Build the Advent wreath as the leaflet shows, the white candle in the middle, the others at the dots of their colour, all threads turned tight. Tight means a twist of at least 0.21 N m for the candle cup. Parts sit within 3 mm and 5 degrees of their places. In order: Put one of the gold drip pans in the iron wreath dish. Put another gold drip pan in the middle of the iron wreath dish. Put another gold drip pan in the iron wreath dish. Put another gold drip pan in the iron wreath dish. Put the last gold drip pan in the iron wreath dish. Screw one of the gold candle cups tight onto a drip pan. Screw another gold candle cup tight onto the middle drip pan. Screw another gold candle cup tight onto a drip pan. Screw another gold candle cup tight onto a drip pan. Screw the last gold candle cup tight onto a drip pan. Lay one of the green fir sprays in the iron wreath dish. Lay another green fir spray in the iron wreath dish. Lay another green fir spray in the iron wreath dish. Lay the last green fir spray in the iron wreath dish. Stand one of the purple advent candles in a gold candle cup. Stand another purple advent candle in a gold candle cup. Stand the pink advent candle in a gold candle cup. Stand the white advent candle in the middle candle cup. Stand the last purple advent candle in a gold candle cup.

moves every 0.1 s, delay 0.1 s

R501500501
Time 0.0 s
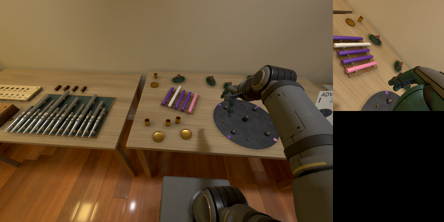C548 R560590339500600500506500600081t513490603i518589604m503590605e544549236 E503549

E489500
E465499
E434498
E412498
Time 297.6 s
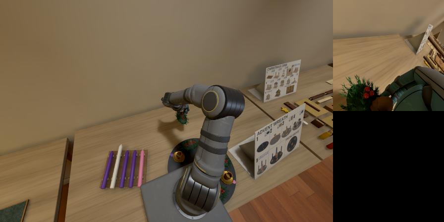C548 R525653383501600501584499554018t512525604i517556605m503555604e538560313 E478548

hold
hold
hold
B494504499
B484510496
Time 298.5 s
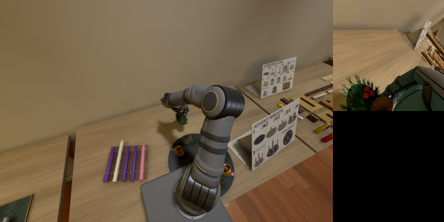C548 R524653382500600500584500554018t512525604i517556605m503555604e537560312 E478548

R500499499 B446536486
B446536486
B448534486
B453531487
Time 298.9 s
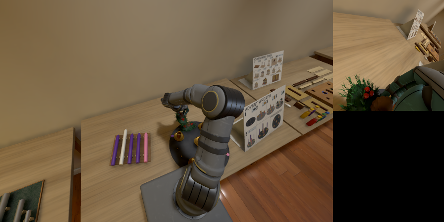C548 R524653383500600500584499554018t512525604i517556605m503555604e537559313 E478548

B461526490
B471519493
B482511495
hold
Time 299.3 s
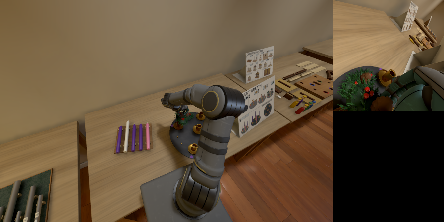C548 R524653383500600501584499554018t512525604i517556605m503555604e538559313 E478548

hold
hold
hold
R496501489500499500500
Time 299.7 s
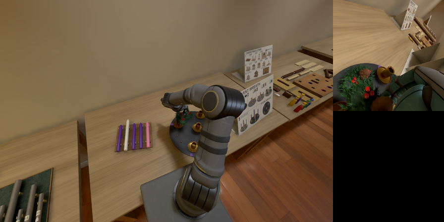C548 R524653382500600500584500554018t512525604i517556605m503555604e537560312 E478548

R492506478500498500500
R488514462500496500500
R487523450500494500500
R491531447500492500500
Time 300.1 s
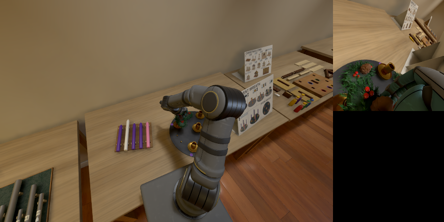C548 R522655377500600501583499556018t512525604i517556605m503555604e536558310 E478548

R497537451499491500500
R502535462499492500500
R505530474499494501500
R504520486
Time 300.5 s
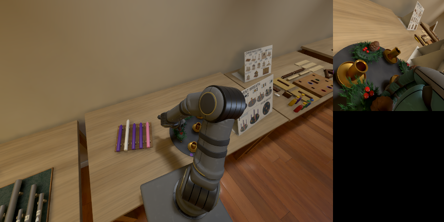C548 R520665362501600501578499563018t512525604i517556605m503555604e534556308 E478548

hold
hold
hold
hold
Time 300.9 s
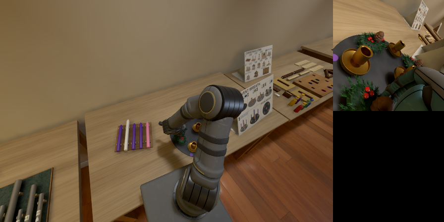C548 R521670358500600500576500565018t512525604i517556605m503555604e535557310 E478548

hold
hold
hold
R501500500
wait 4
R499501502
R499502502
R499504502
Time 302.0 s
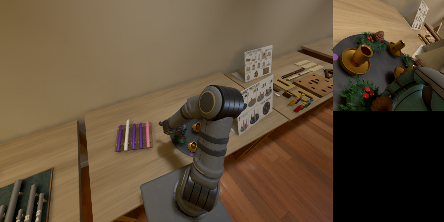C548 R521670358500600500576500565018t512525604i517556605m503555604e535557310 E478548

R500506502
R500507501
R500507501
R500507500
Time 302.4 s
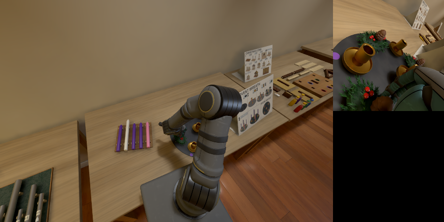C548 R521672359500600500576500565018t512525604i517556605m503555604e535559312 E478548

R500507500
R500507500
hold
hold
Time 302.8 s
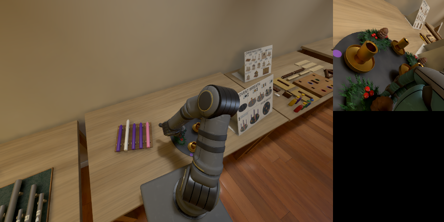C548 R521675359500600500576500565018t512525604i517556605m503555604e535560314 E478548

hold
Rt502516495i500487496
R501500501t501507498i500494498m500498499
R501499501t500499500i499500500m500501500
Rt500499500i499501500
R500498501t500499500i500502500m500502500
R500499500t500499500i500502500m500503500
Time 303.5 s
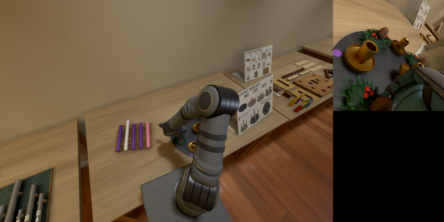C548 R521675359500600500576500565022t512522604i517557605m503556604e535561315 E478548

Rt500497500i500504500m500504500
Rt500493500i500506500m500506500
Ri500504500m500505501
hold
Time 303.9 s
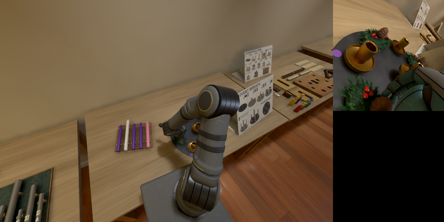C548 R521675359500600500576500565028t512520604i517561605m503560604e535560314 E478548

Rm501502501
R500493501e502497495
R500481501e501488484
R490475506501494501500
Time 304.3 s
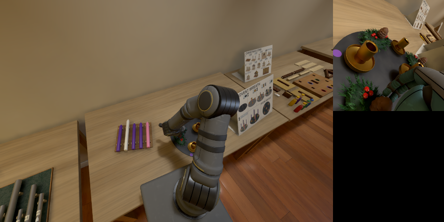C548 R521674359500600500576500565035t512515604i517563605m503563605e535560314 E478548

R471476515503483503500
R451484523505471505500
R437492526506462508500
R430498523505456509500
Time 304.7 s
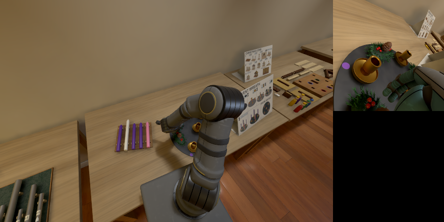C548 R514667362497600502566500575036t512515604i517563605m504563605e534557309 E478548

R429500518504454510500e503510513
R429501513503453510500
R430500508502453511500
R431500504501452510500
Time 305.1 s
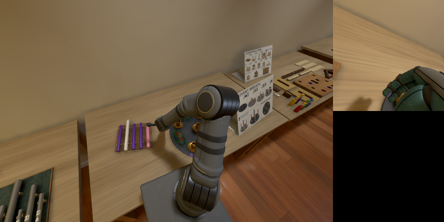C548 R492667369486599503524500597036t512515604i517563605m504563605e534559313 E478548

R432499499499452509500
R434499495498452508500
R435498492498452507500
R436498489498452506500
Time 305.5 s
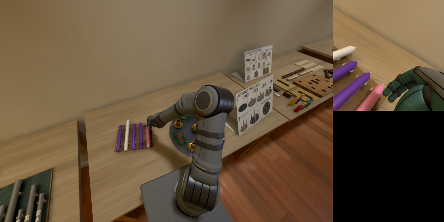C548 R470667369478597493473500596036t512515604i517563605m504563605e533563318 E478548

R437498486498451504500
R438499482498451503500
R440499479499451501500
R443500477500452500500e455522511
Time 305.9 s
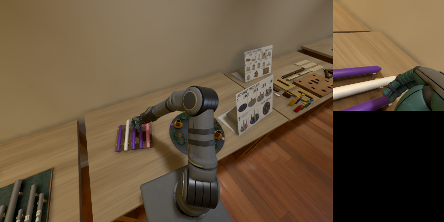C548 R450666365480596480428500569036t512515604i517563605m504563605e524568323 E478548

R446502476502453499500e454525509
R451505477504455499500
R458508480506458499500
R468511486507464500500
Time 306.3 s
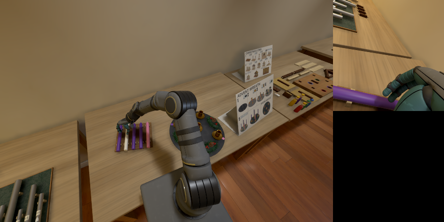C548 R433666357493596474403500524036t512515604i517563605m504563605e510575326 E478548

R479513492507473500500
R488512497505482500500
R495508499503490500500
R498504500
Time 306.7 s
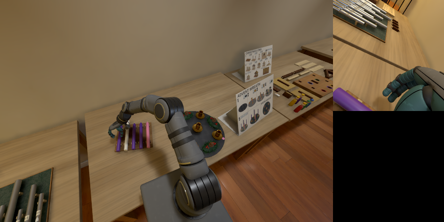C548 R425670354502598480400500490036t512515604i517563605m504563605e502583328 E478548

hold
hold
hold
R501507502
R502515504
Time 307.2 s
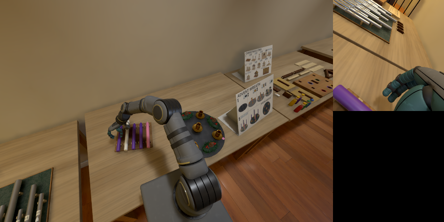C548 R424671354503598481401500486036t512515604i517563605m504563605e501585328 E478548

R502522504
R502525504t501503501i500497500m500497500
R501524502t501508501i500492500m500491500
R501521501t501512500i500488500m500488500
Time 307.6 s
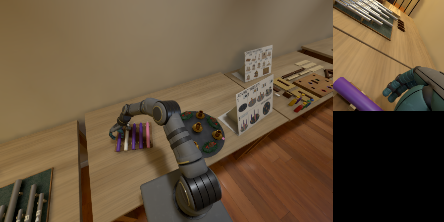C548 R424677355503598481401500486035t512516604i517563605m504563605e500589330 E478548

R500514500t500504499i500497499m500498499
Rt500511497i500493498m500497498
R501503500t501516495i500491497m500495498
Rt502519494i500488497m500493498
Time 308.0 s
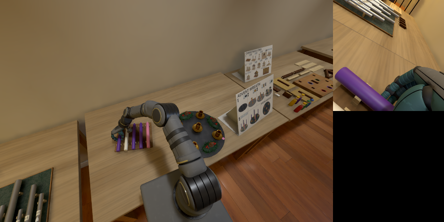C548 R424683355503598481401500486020t513523604i517555605m504556605e499593331 E478548

hold
Rt502518494i499488496m500494498
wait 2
R501489500
R503477502501501501500
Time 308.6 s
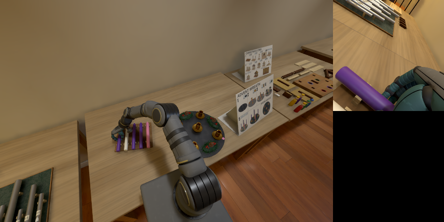C548 R424683355503598481401500486016t513525604i517554605m503554605e499593331 E478548

R514464511507505501500
R528458522515510502500
R543457531522515501500
R554459535527517501500
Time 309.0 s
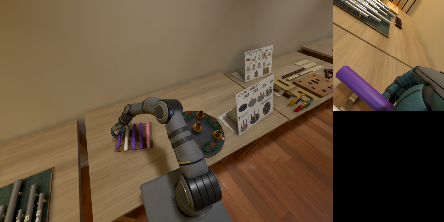C548 R427674358501599487400500490017t513525604i517554605m503554605e504584329 E478548

R561462537530518499500
R565466537531518497500
R567469536531518495500
R569472534530518494500
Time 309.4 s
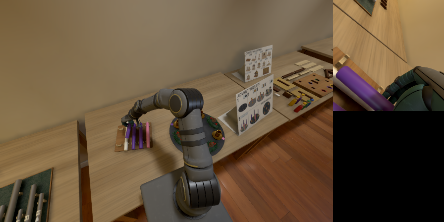C548 R445662370501598518400500510016t513525604i517554605m503554605e517567322 E478548

R570475533529517493500
R571477531528516492500
R573479530527514491500e522485479
R574481529526513490500
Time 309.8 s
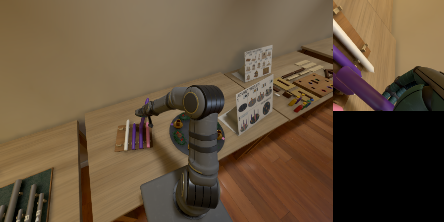C548 R467653382514587547404500528016t513525604i517554605m503554605e525558313 E478548

R576484527525512490500
R576487526524511489500
R577489524523510490500t501518494m500493497
R578491522522508489500
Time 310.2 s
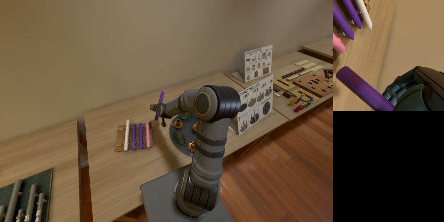C548 R491647391530569566409500541016t513525604i517554605m503554605e532555308 E478548

R580494520520507490500e527507502
R581497519519505490500
R582500517517504490500
R582503515516503491500
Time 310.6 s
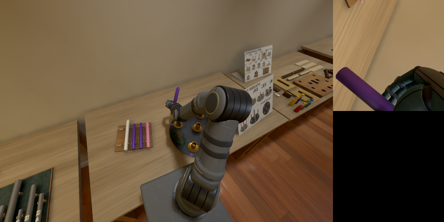C548 R516644399542549576413500548016t513525604i517554605m503554604e539557308 E478548

R582506513515501491500
R581510511514500492500e541525506
R575513508512499493500e541527505
R567515506510498494500
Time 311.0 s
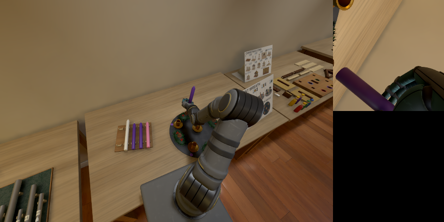C548 R542645403548531582413500550016t513525604i517554605m503554604e550562310 E478548

R552515503507498496500
R538514502505498497500
R523510501
hold
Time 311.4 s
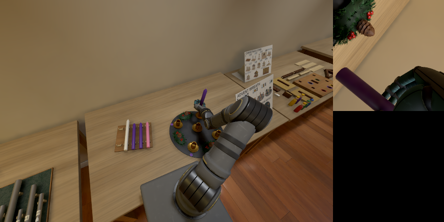C548 R561650405547521586412500548016t513525604i517554605m503554604e561570311 E478548

hold
R501500500
hold
hold
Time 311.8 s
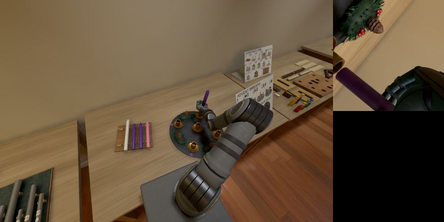C548 R564651405547519586412500548016t513525604i517554605m503554604e562572311 E478548

R499500500499500500500
R499501501496501500500
R499503501494501500500
R499505501
R499507501497500500500
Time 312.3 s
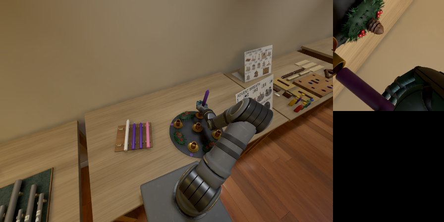C548 R564651405548522585413501548016t513525604i517554605m503554604e561571311 E478548

R499508500
R499508500
R499507500
R500507500
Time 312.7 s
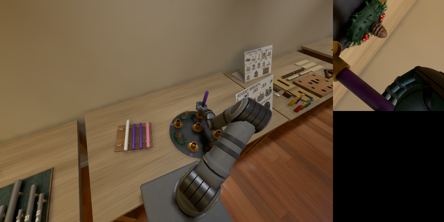C548 R563654405548524585413503548016t513525604i517554605m503554604e562572312 E478548

R500507500
R500508500
R500508501
R500508501
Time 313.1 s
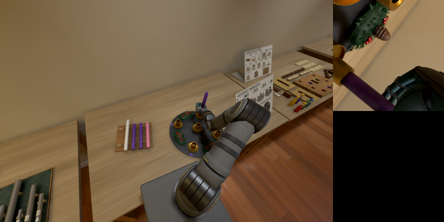C548 R563656405547524585412503548016t513525604i517554605m503554604e562574313 E478548

R500508500
R500507500
R500507500
R499506500
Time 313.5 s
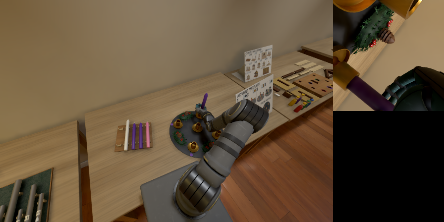C548 R563659405548524585413503548016t513525604i517554605m503554604e563576314 E478548

hold
hold
hold
Rt500514496i500491498m501494498
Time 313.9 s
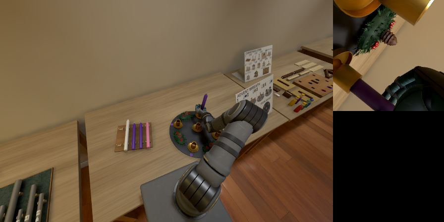C548 R563660405548524585413503548016t512525604i517554605m503554604e563577315 E478548

R500500501t500506498i500497499m500498499
R500499501t500499500i500501500m500501500
hold
Rt500499500i500502500m500502500
R500499500t500498500i500502500m500502500
Rt500494500i500505500m500505500
Rt500492500i500507500m500507500
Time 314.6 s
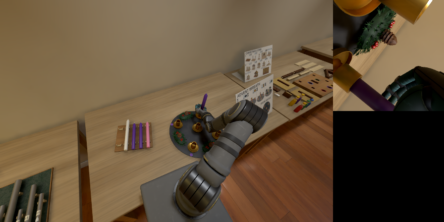C548 R563660405548524585413503548021t512523604i517556605m503556605e563577315 E478548

hold
Ri501503500
Ri501501500
hold
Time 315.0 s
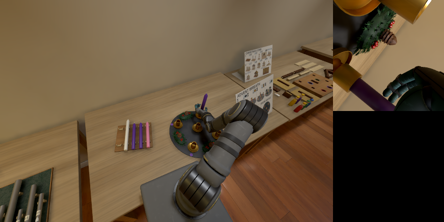C548 R563660405548524585413503548035t512515604i517563605m503563605e563577315 E478548

R496498495
R491495484
R476496477497502502500e493485492
R456502475492506506500e484481497
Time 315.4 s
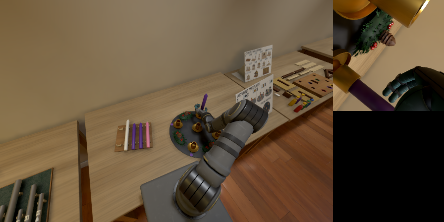C548 R562660403547524585412503548036t512515604i518563605m503563605e563576314 E478548

R436507479485509510500e474480503
R422510483480509513500e466480507
R415509486477506514500e462480506
R413507486476502515500e463482504
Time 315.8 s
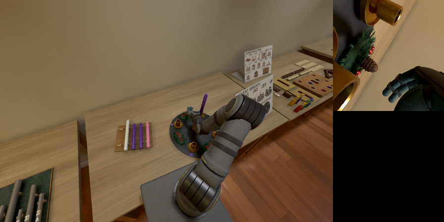C548 R546661397551538577416501555036t512515604i518563605m503563605e556570314 E478548

R413505484476498516500e466483501
R413503482475494516500e471486499
R414502479474490516500
R416501476472486516500
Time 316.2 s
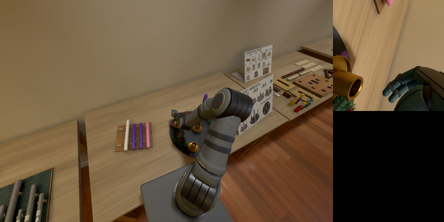C548 R519664391543564564416502554036t512515604i518563605m503563605e545564315 E478548

R418501472471482515500
R420502469470478514500
R422503465469474512500
R425505460468471510500
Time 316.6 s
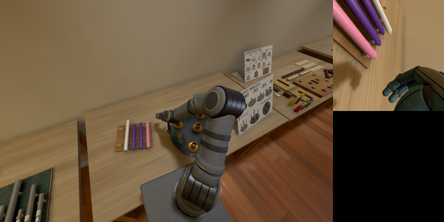C548 R491665383521586546408502539036t512515604i518563605m503563605e540563316 E478548

R431506457468470507500
R439509455470470504500e484527527
R452510459475473502500e481526525
R465512466481478501500e482523521
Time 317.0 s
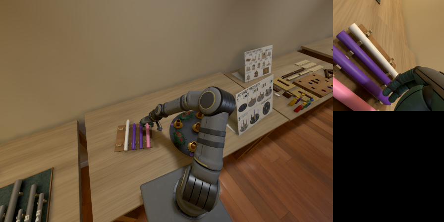C548 R468668369503598517400501508036t512515604i518563605m503563605e538570323 E478548

R479510476487485501500
R489507487
hold
R499501499499499500500
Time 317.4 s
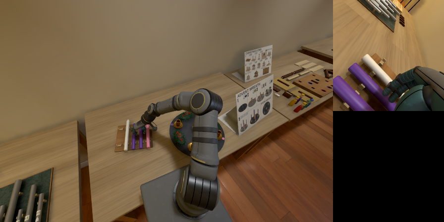C548 R459671359500600500401500488036t512515604i518563605m503563605e533576328 E478548

hold
hold
R501508501
R501516501
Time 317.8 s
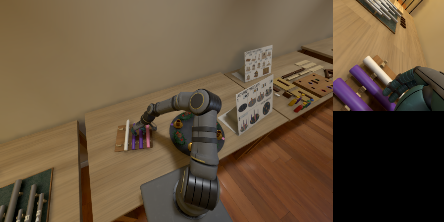C548 R458672359500600499401500487036t512515604i518563605m503563605e533576329 E478548

R501523501
R501524501t501503500i500498500m500498500
R501523500t501509500i500492500m500493500
R501520500t500512500i500489500m500489500
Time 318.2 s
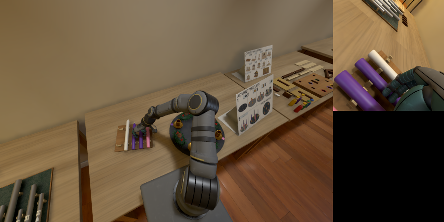C548 R458678359500600499401500487034t512516604i518562605m503562605e533580331 E478548

R501514500t500504500i500496500m500497500
Rt500505499i500497500m501499500
Rt501511497i499494498m501498499
R500501500t502518494i499489496m501494498
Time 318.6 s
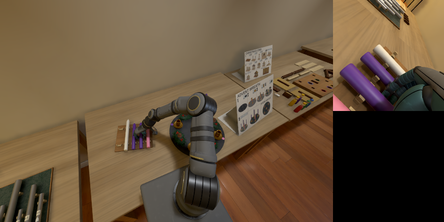C548 R459683359500600499401500487020t513524604i518556605m503557605e533584333 E478548

Ri499489496m500494498
Rt502517494i500488496m500493498
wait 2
R500487501m500494498
R501474502502501500500
